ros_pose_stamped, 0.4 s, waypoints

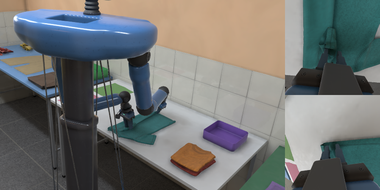R 625 -193 36, 42 26 -87, -41 -81 -43, 22. L 333 -87 34, 17 -9 -98, -46 -89 0, 30. Base. Camera -1140 -636 953, 87 28 -40, 32 -94 5
right_pose: {position: {x: 0.6251, y: -0.1935, z: 0.0364}, orientation: {x: -0.934, y: 0.251, z: -0.173, w: 0.185}}
right_gripper: {position: 0.0217}
left_pose: {position: {x: 0.3326, y: -0.0868, z: 0.0340}, orientation: {x: 0.968, y: -0.233, z: 0.091, w: 0.024}}
left_gripper: {position: 0.0297}
base: {forward: 0.0000, left: 0.0000, turn_left: 0.000}

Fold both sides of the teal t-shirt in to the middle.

right_pose: {position: {x: 0.6112, y: -0.2100, z: 0.0540}, orientation: {x: -0.935, y: 0.251, z: -0.179, w: 0.176}}
right_gripper: {position: 0.0267}
left_pose: {position: {x: 0.3207, y: -0.1059, z: 0.0470}, orientation: {x: 0.966, y: -0.225, z: 0.081, w: 0.097}}
left_gripper: {position: 0.0327}
base: {forward: 0.0000, left: -0.0001, turn_left: 0.000}
